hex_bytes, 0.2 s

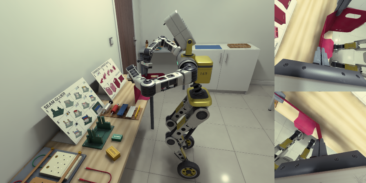R 38 545 1315, -14 99 -10, -56 0 83, 0. L -42 552 1165, 15 80 58, 97 0 -25, 1. Base. Camera 707, -3 48 88, 100 7 0

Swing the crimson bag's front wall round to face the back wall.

8137D37E88567FF60BFF38188017E1800800800FFF800800800
